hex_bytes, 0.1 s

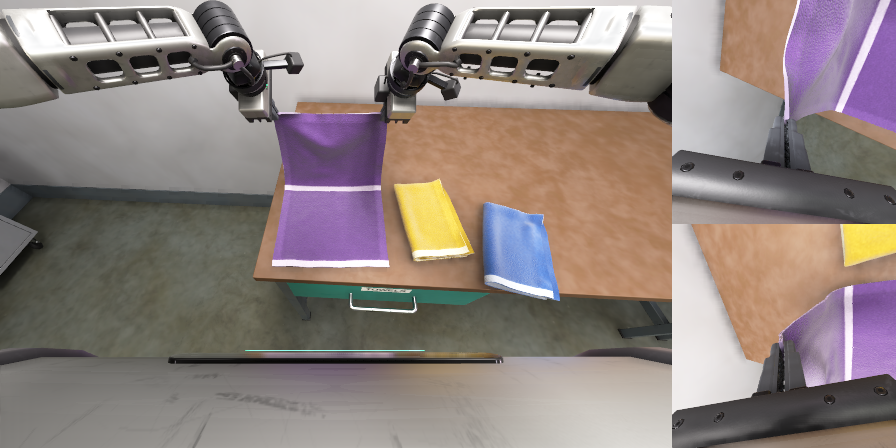R 116 307 496, -5 84 53, 0 53 -85, 4. L -147 305 496, 5 85 53, 0 53 -85, 2. Base. Head 0 58. Camera 1338, 0 85 53, 100 0 0

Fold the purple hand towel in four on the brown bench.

7FD8617C3800800800F138038737C8800800800FFF800800800800800
